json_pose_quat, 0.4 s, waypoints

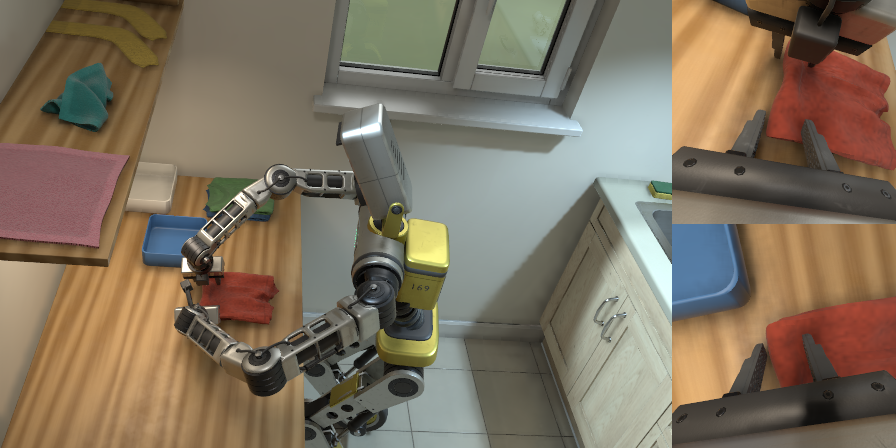R 498 -40 799, -7 -40 -91, -98 -15 14, 46. L 482 82 805, 2 -75 -66, -98 -16 15, 46. Base. Camera 190 1314 2226, -1 -77 -64, -99 -10 14
{"right": {"position": [0.498, -0.040, 0.799], "rotation": [0.180, 0.750, -0.628, 0.104], "gripper": 0.046}, "left": {"position": [0.482, 0.082, 0.805], "rotation": [0.316, 0.713, -0.567, 0.266], "gripper": 0.046}, "base": [0.000, 0.000, 0.000]}

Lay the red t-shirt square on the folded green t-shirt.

{"right": {"position": [0.500, -0.038, 0.796], "rotation": [0.177, 0.753, -0.626, 0.103]}, "left": {"position": [0.482, 0.081, 0.803], "rotation": [0.316, 0.713, -0.567, 0.265]}}
